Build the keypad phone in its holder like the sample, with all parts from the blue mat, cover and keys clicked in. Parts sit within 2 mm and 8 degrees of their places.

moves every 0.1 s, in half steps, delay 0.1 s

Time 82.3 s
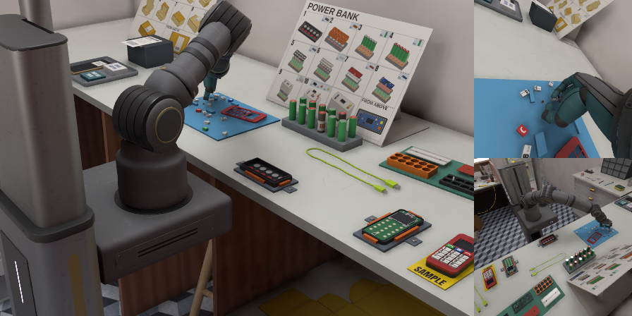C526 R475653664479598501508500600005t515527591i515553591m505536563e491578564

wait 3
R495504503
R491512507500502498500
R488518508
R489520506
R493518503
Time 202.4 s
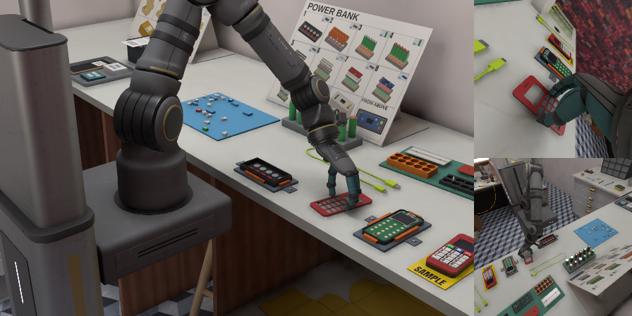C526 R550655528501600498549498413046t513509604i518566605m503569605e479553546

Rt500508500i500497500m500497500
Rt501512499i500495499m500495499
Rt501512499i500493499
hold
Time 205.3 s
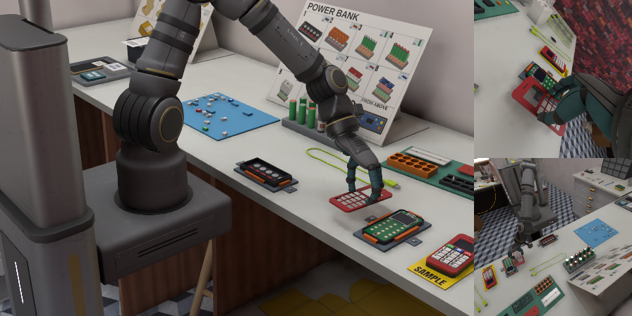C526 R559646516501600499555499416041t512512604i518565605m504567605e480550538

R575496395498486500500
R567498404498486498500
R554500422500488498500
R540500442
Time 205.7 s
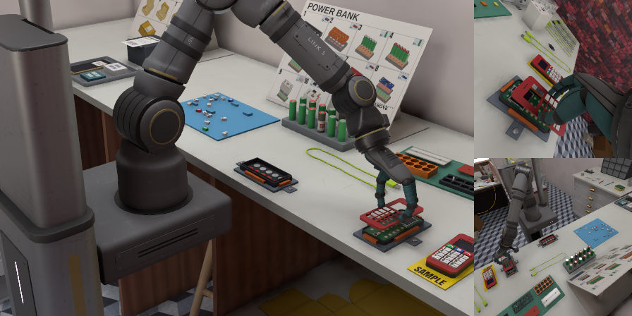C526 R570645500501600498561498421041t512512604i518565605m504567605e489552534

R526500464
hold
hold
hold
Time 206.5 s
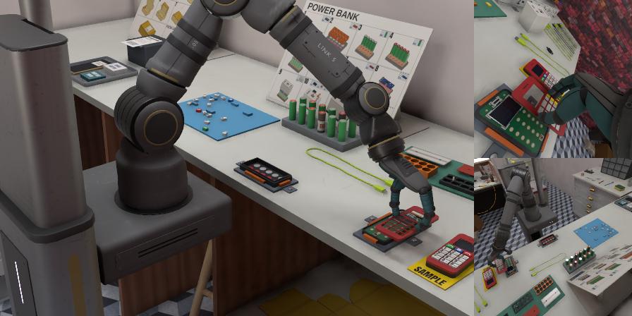C526 R574645494501600498564498423041t512512604i518565605m504567605e493554530

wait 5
R498504514502500500500
R494508525502502500500
R490512537504502501500
R487514540504502503500
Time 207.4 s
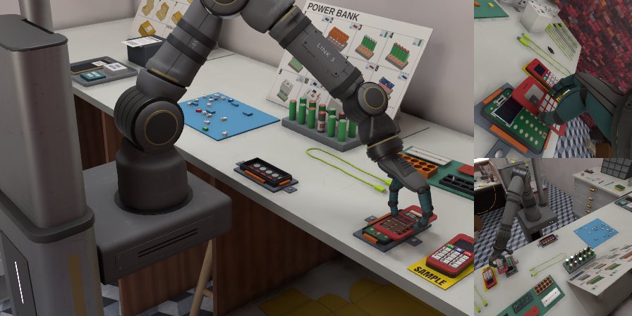C526 R574646496501600499564499423041t512512604i518565605m504567605e493554531

R487516540504502503500
R487516540504502503500
R491516529
R495514517
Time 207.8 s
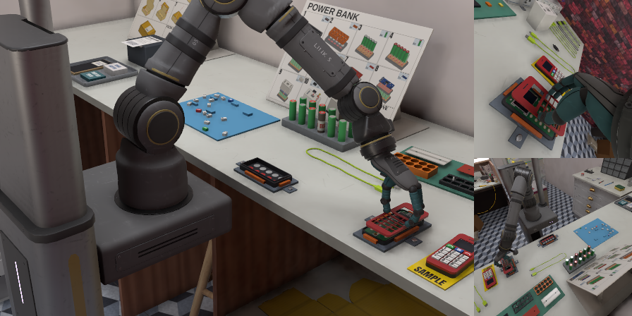C526 R572648502500600501563501422041t512512604i518565605m504567605e492554533

R499512506
R500510502
hold
R500506500
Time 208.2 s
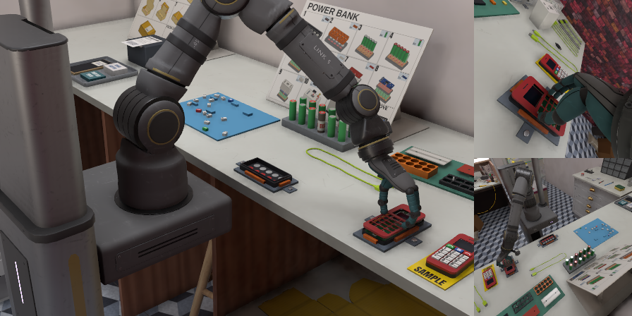C526 R571650503500600502562501422041t512512604i518565605m504567605e492555535

hold
hold
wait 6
R500502500498500498500
hold
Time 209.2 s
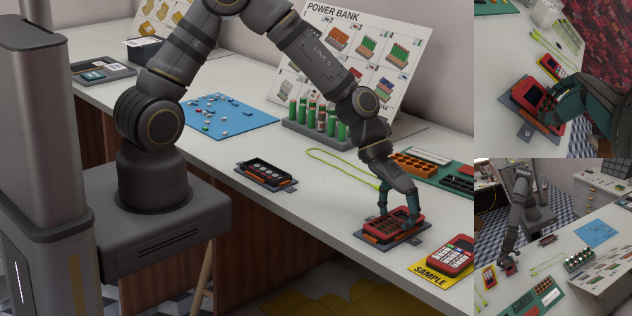C526 R571651503500600502562501422041t512512604i518565605m504567605e493555535

hold
R500502500
R500504500
hold
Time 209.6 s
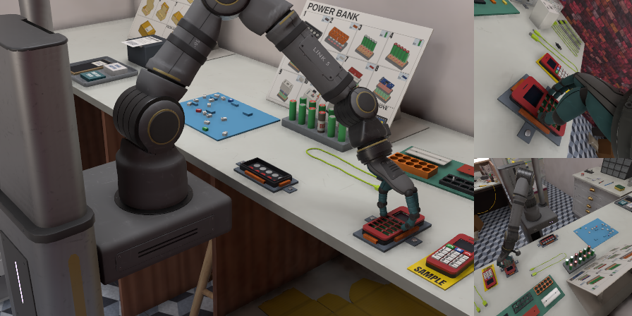C526 R571651503501600501563500422041t512512604i518564605m504567605e493555536

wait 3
Rt501508499i500495499
Rt501503500i500499500m500500499
Rt500498500i500504500m500503500
Rt500496500i500506500
Rt500495500i500507500m500503501
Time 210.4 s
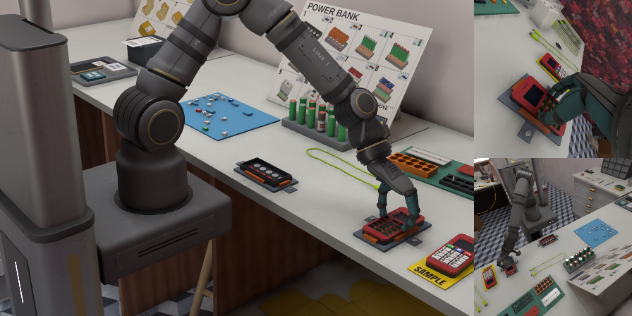C526 R571652503501600501563500422043t512512604i518566605m503569605e493556536

Ri500506500
Rt500496500i500502500
Ri500499500
hold
Rt501498500
R500496500
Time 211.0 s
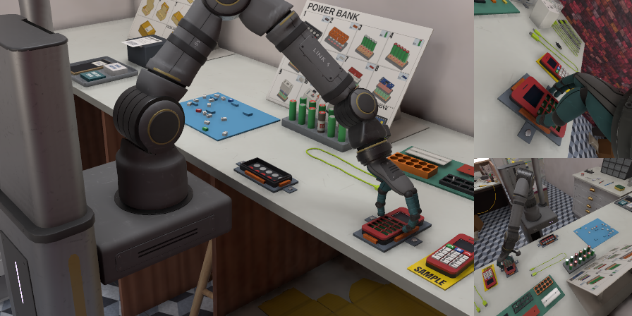C526 R571652503501600501562500422052t512507604i518571605m503571606e493556536

R500490500
R502486500t500501500
R502484500t500502500
R502488500
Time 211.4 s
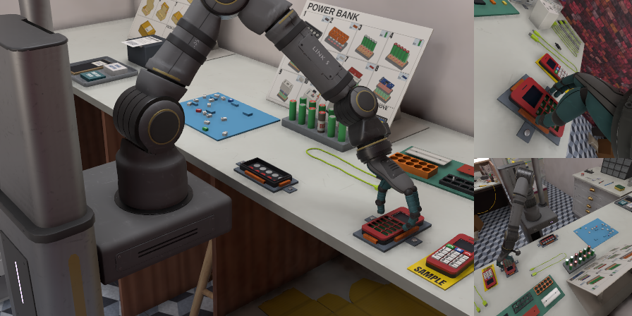C526 R571651503501600501563500422052t513506605i518571605m503571606e492555536

R500492500
R500496502t500505500i500495500m500495500
R499498504498500502500
R499500504t499505500i500495500m500495500
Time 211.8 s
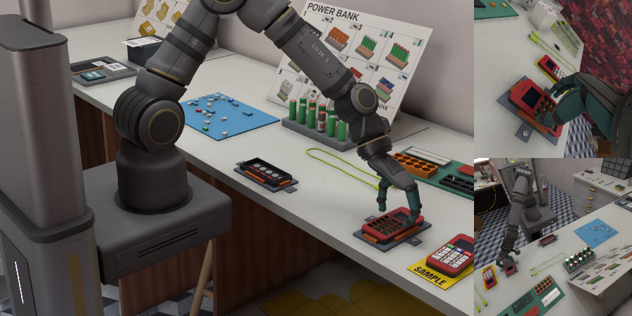C526 R571649504501600501563500422046t513510605i518568605m503568606e491554535

Rt499504500i500495500m500494500
Rt500504500i500495500m500494500
Rt500504500i500495500m500494500
Rt500504500i500495500m500494500
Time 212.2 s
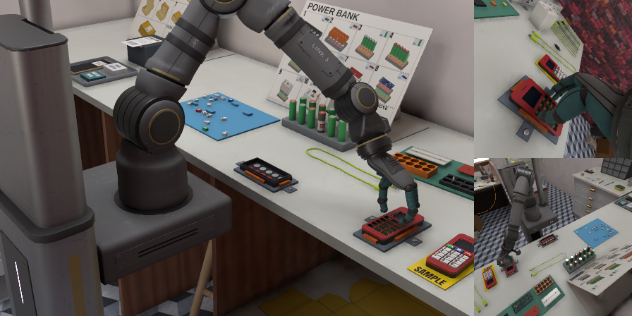C526 R571649504500600500563500422035t513514605i518562605m504561606e491555536

Rt500504500i500495500m500494500
Rt500504500i500495500m500494500
Rt500505500i500495500m500494500
Rt500505500i500495500m500494500
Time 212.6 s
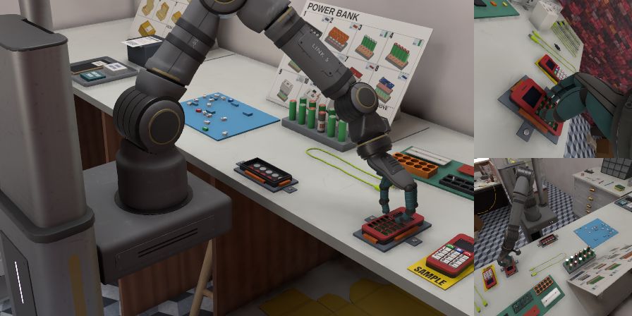C526 R571649504500600500563500422024t513519605i518556605m504554606e491555536

Rt500505500i500495500m500494500
Rt500505500i500495500m500494500
Rt500505500i500495500m500494500
Rt500505500i500495500m500494499
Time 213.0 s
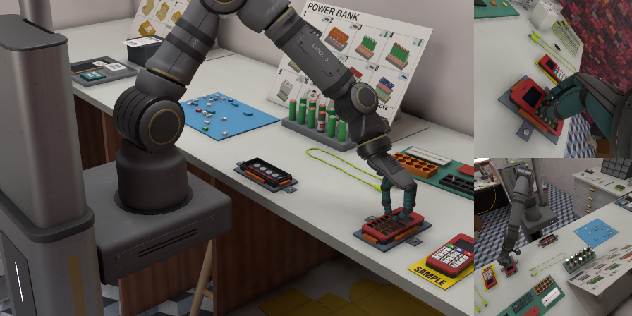C526 R571649504500600500563500422011t513525605i518550605m504547606e491555536

Rt500505500i500494500
Rt500506500i500494500
Rt500506500m500499500
Rt500506499
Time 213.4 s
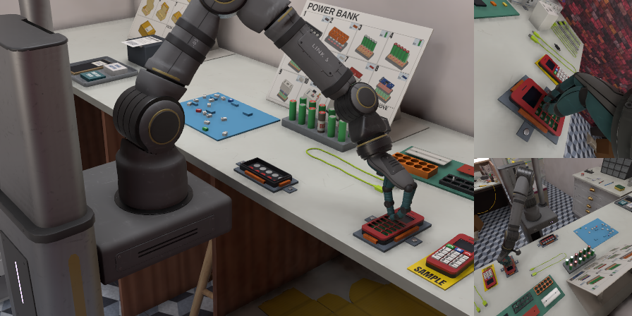C526 R571649504500600500563500422000t513531605i518544606m504542605e491555536

Rt500503499i500498499
Rt500506498i499495498m500498499
R498502500t501510496i499492497m500497498
R496506497t500504499i499497499m500499500
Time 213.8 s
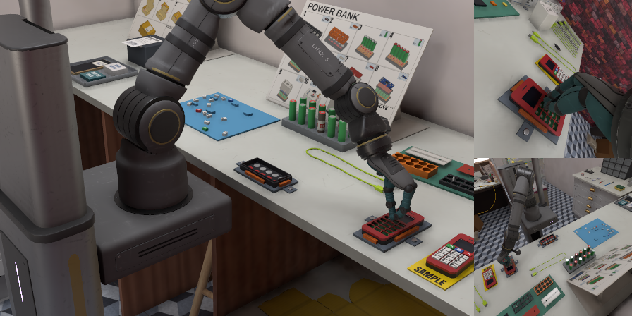C526 R571649504500600500563500422000t513534604i518542605m504541605e491555536

R494510497
R496512497
R498512498i500497499m500499499
R500510498
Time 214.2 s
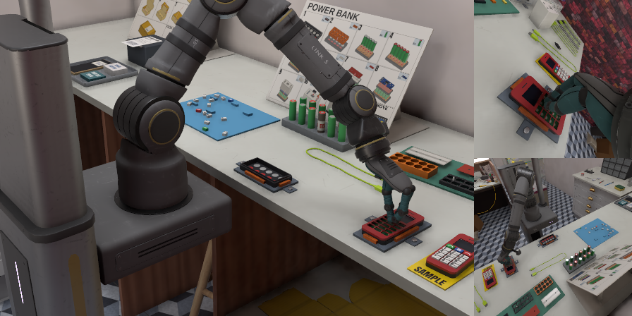C526 R570651504500600500562500422000t512534604i517542605m503541605e492555536

R502510498
R502510498
R502516498t501508497i499493497m500498499
R500520498t502513495i499490496m500496498
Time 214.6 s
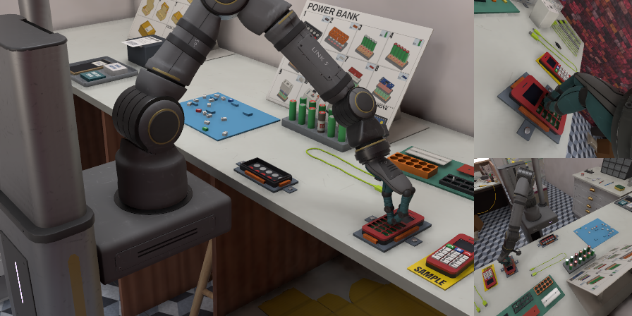C526 R570651503500600500563500422000t512534604i518542605m503541605e492555536

R500522498i499491496
hold
R502520498500500502500t502510496i499495497m501498499
Rt502511495i499494497
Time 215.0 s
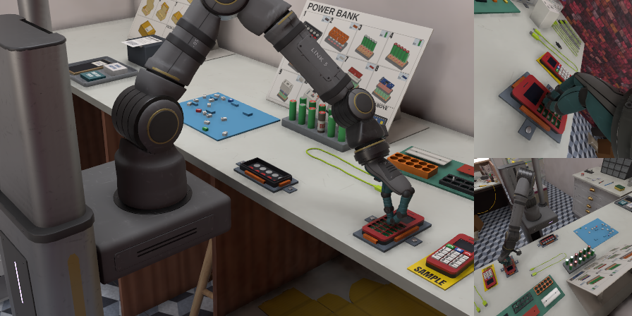C526 R570652504501600500563500422000t512536603i519540605m503540604e493556536

R503520496
hold
R503518496t502511496
R503512496
R503500496t502512496i497493497
R503492496
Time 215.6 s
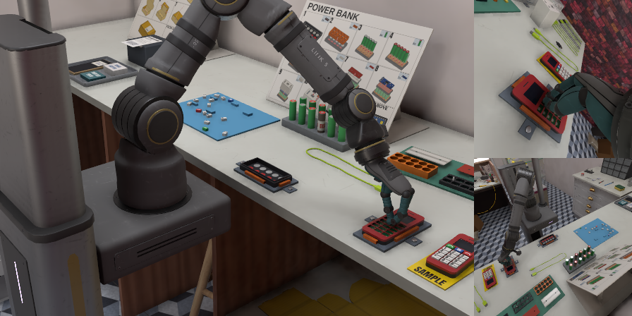C526 R570652504500600501563500422000t512536603i520540605m504540604e493556536

R503484496
R502482498i499491496m500497498
hold
hold
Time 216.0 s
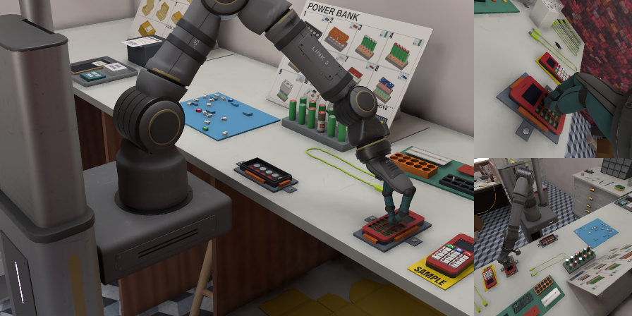C526 R570650503500600500563500422000t512537603i517542605m504541605e492555535

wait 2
Ri498492497m500497499
Rt502504499i499500500m501495496
R500500500t501487503i500518503m502490484
Rt499467503i499533502m502491469
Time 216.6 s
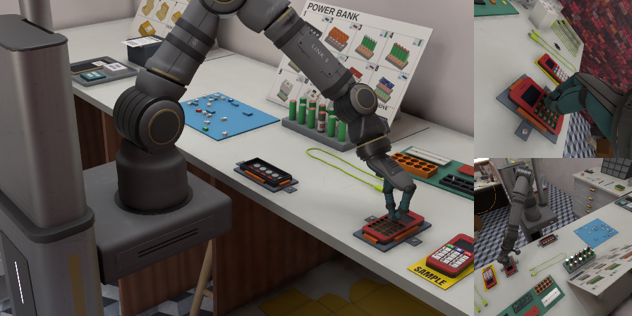C526 R570650503500600500563500422000t512537603i517543606m503540604e491554535

Rt498461501i498541499m501498464
Rt500469498i496527497
Rt501479496i496516496m500504491
Rm500502497
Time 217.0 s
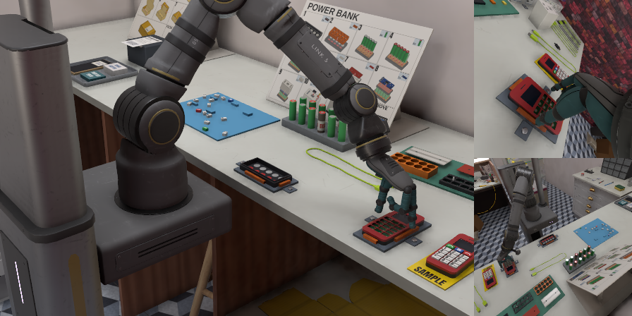C526 R570650503500600500563500422044t512501606i516582606m505534566e491554535

Ri499505498m500502498
hold
R500498500m500501499
R500496500
